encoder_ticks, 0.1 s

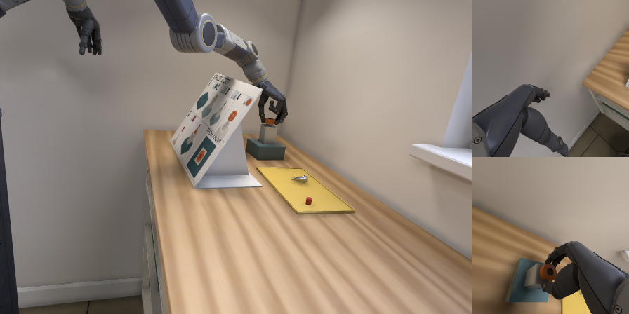R joints 5 54 -5 26 -31 -64 72, 675 -338 972, 0 0 -100, 45 -89 0, 29, tips 14 25 124, 24 69 126, 6 69 125, -9 41 58, -21 40 52. L joints 62 43 -93 131 11 -109 70, 387 200 1131, 0 -1 -100, -91 -42 0, 96, tips 15 12 123, 21 -106 124, 4 -106 125, -13 -107 122, -28 -104 102. Torso joints 788. Base. Camera -421 -699 1184, 88 38 -30, 43 -90 12
2105,2660,1991,2343,1693,1319,2867,29,14,25,124,24,69,126,6,69,125,-9,41,58,-21,40,52,2750,2542,994,3542,2176,812,2843,96,15,12,123,21,-106,124,4,-106,125,-13,-107,122,-28,-104,102,788,0,0,2048

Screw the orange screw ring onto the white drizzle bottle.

2106,2654,1990,2357,1691,1312,2869,31,14,23,124,24,71,126,6,71,125,-9,40,59,-21,40,54,2750,2542,994,3544,2175,810,2844,96,15,12,123,21,-106,124,4,-106,125,-13,-107,122,-28,-104,102,788,0,0,2048
